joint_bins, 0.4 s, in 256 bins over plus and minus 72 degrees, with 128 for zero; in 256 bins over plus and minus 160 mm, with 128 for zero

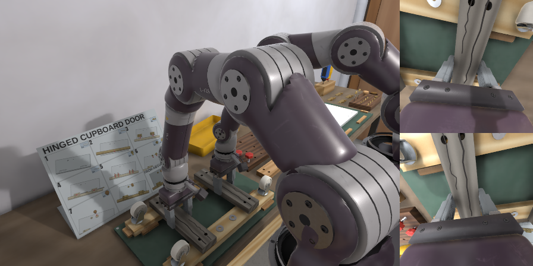R joints -13 50 36 71 0 22 14, 471 -93 49, 1 0 -100, 0 100 0, 54. L joints -11 50 35 72 1 22 10, 472 109 49, 0 -1 -100, 1 100 -1, 54. Torso joints 843. Base. Camera 7 446 636, 65 -60 -47, -69 -72 -3

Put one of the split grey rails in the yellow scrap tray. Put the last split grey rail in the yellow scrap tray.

128 112 126 138 128 136 121 120 129 111 127 139 128 135 123 121 128 128 128 128
